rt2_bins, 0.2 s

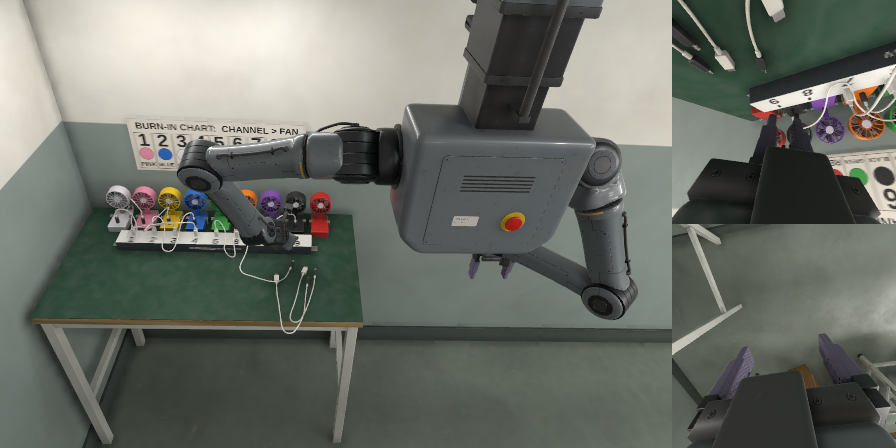R 219 -234 126, 0 0 -100, 0 -100 0, 94. L 391 390 111, 69 -18 -70, 47 85 25, 22. Base. Camera -776 371 1133, 77 -9 -63, -6 -100 7

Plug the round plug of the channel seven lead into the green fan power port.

0 128 128 128 128 128 128 0 124 125 115 106 118 133 196 128 128 128
